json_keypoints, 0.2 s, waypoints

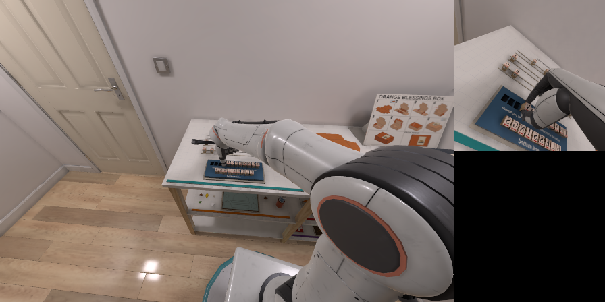R 519 330 58, -5 -3 -100, 98 17 -6, 7, tips 22 45 176, 22 82 178, 10 63 90, -14 60 80, -31 60 72. Base. Camera 20 179 633, 69 19 -70, 27 -96 0
{"arm": {"points": [525.1, 333.9, 177.4, 505.6, 327.9, 58.4, 531.8, 332.6, 56.8], "thumb": [21.5, 44.7, 176.2], "index": [22.5, 82.3, 177.7], "middle": [9.7, 63.1, 89.5], "ring": [-14.5, 60.0, 79.9], "little": [-31.1, 59.6, 72.3]}, "base": [0.0, 0.0, 0.000]}

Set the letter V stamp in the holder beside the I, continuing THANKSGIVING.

{"arm": {"points": [524.3, 334.1, 168.8, 508.9, 328.8, 49.4, 528.5, 332.3, 48.4], "thumb": [22.2, 53.3, 173.6], "index": [23.6, 73.8, 175.0], "middle": [9.6, 62.5, 90.1], "ring": [-14.7, 59.7, 80.0], "little": [-30.4, 59.2, 72.6]}}
